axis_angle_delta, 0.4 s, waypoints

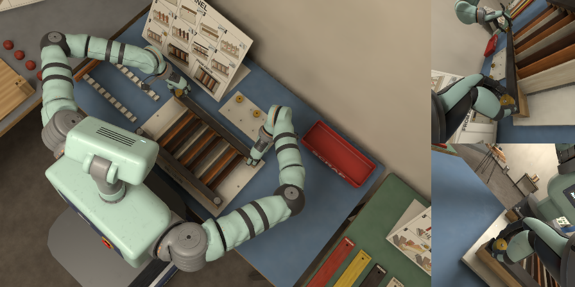R 458 -184 906, 0 0 -100, -100 -3 0, 19, tips 12 23 104, 20 53 105, 6 56 105. L 458 184 906, 0 -1 -100, -51 86 -1, 18, tips 18 -23 104, 20 -54 105, 4 -52 105. Base. Camera 6 -306 2305, 27 18 -95, 67 -74 5

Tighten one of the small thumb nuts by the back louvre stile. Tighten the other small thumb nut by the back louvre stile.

right position: -0.1 0.1 0.0; rotation: 0.57 -0.57 -0.59 0.3; gripper: 0.4; thumb: 0.8 2.7 -1.1; index: -0.2 -1.0 -0.4; middle: -0.1 -1.2 -0.5
left position: -0.1 0.1 0.0; rotation: -0.03 -0.34 -0.94 0.7; gripper: 0.3; thumb: -1.3 -2.4 -1.0; index: -0.2 1.2 -0.5; middle: 0.0 0.9 -0.4
base: 0.0 0.0 0.0
